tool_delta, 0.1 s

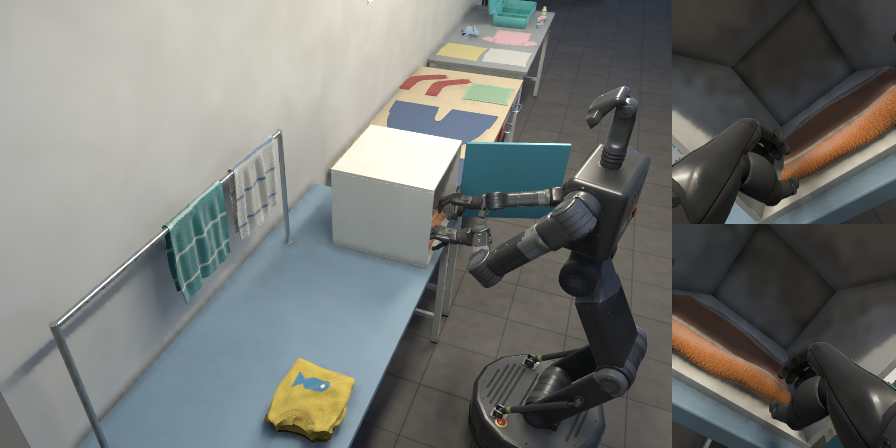R 440 1383 2015, -50 84 23, -76 -55 34, 32, tips 15 24 124, 21 71 125, 4 70 125, -13 71 122, -28 72 109. L 347 1383 1809, -50 83 23, 76 55 -34, 32, tips 15 -23 124, 21 -70 125, 4 -70 125, -13 -71 122, -28 -73 109. Base. Camera 1439, -1 58 82, 100 2 0

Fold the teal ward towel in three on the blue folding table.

R500497469501500500500t500499500i500500500m500500500r500500500l500500500 L500503470500500500501t500500500i500500500m500500500r500500500l500500500
